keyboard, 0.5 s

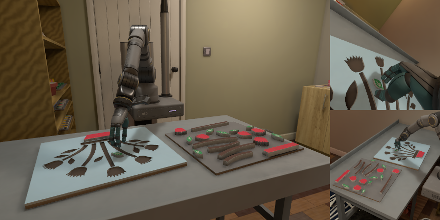R -153 269 649, 0 100 0, -29 0 -96, 28, tips 12 19 104, 18 60 105, 4 60 105. Base. Camera 329, 0 24 97, 100 2 0

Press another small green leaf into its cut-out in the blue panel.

> d99 r4 s7 k3 e14 l1 z6
